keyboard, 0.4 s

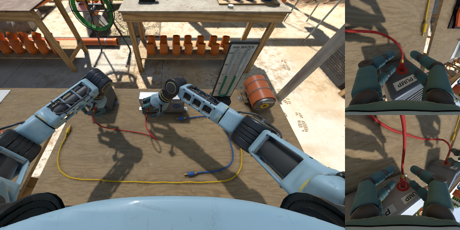R -114 566 384, -58 81 3, -81 -58 2, 30, tips 19 -23 131, 19 24 131, -19 23 131, -19 -23 131. L -381 547 374, -52 86 0, -86 -52 -1, 30, tips 19 23 131, 19 -23 131, -19 -23 131, -19 23 131. Base. Head 0 57. Camera 644, 0 84 54, 100 0 0

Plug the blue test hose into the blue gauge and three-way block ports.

R> d6 r25 s18 i2 e1 l2 x1 L> d48 r29 s48 i4 q9 l14 x1
